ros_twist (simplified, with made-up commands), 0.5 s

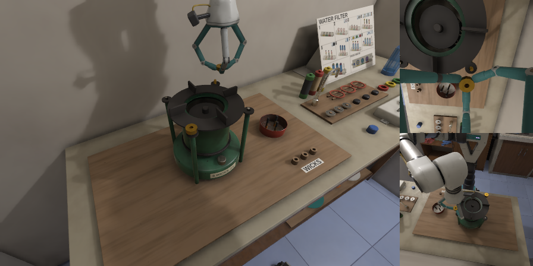R 627 -26 1038, 0 -1 -100, 90 -43 0, 21, tips 0 -16 166, 15 9 166, -15 8 166. Camera 182 271 1322, 65 -32 -69, -48 -88 -5

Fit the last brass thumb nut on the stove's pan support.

twist: {linear: {x: 0.013, y: 0.005, z: -0.001}, angular: {x: 0.01, y: 0.00, z: 0.21}}
gripper: {position: 0.006}
thumb: {thumb_x: 0.000, thumb_y: 0.000, thumb_z: 0.000}
index: {index_x: 0.003, index_y: -0.001, index_z: 0.000}
middle: {middle_x: 0.000, middle_y: 0.000, middle_z: 0.000}
